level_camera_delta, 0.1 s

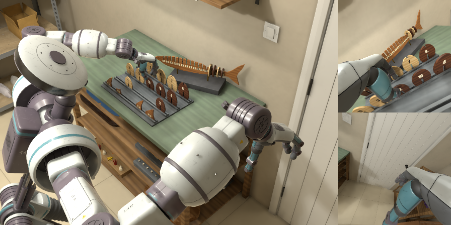R 269 844 762, 0 100 0, 91 0 41, 119, tips 21 -14 152, 30 130 154, 6 130 155. L -143 1244 1762, 6 100 2, -75 6 -65, 31, tips 22 -33 153, 30 -83 155, 6 -84 154. Base. Camera 1360, -2 65 76, 100 3 0

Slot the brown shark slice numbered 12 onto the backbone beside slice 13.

R500500500 L501504501500500500494t500496500i500505500m500503500 B500500500
